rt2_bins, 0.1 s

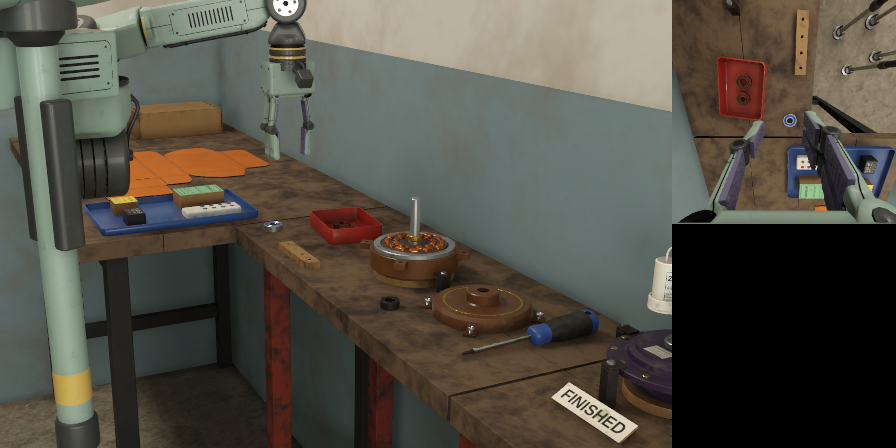R 669 65 965, 0 0 -100, -93 36 0, 49. Base. Camera -400 -1068 1282, 69 66 -28, 69 -72 0

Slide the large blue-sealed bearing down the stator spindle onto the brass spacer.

0 128 139 115 128 128 128 151 128 128 128
